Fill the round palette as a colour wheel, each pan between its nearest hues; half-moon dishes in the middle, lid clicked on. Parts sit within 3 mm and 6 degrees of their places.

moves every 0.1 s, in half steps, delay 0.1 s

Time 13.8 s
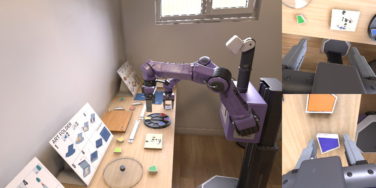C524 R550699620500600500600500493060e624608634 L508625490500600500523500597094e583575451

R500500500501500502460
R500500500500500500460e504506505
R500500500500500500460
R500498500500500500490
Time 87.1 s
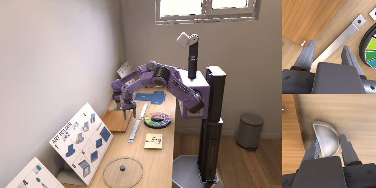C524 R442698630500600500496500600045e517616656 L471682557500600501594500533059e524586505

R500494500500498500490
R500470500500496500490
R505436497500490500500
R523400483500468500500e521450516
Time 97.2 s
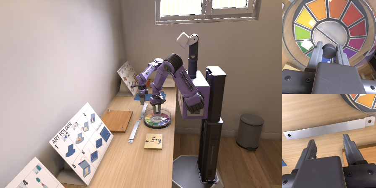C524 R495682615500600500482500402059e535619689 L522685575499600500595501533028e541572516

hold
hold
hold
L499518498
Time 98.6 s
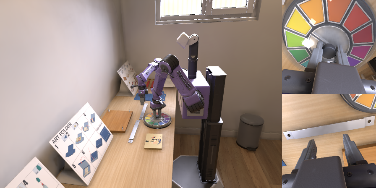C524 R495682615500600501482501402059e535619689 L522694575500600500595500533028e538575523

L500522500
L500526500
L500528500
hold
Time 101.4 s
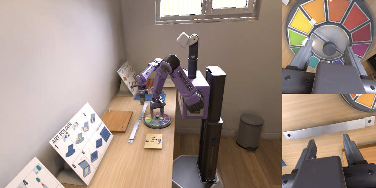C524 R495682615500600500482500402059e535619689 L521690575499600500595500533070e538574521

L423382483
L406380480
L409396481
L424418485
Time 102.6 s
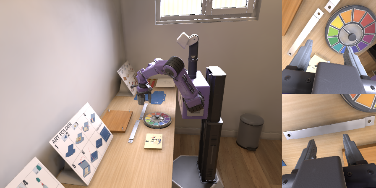C524 R495682615500600501482501402059e535619689 L499660570500600500595500533070e541573505

hold
hold
hold
hold
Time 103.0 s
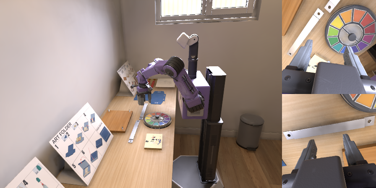C524 R495682615500600501482501402059e535619689 L499660570500600500595500533070e541573505

done
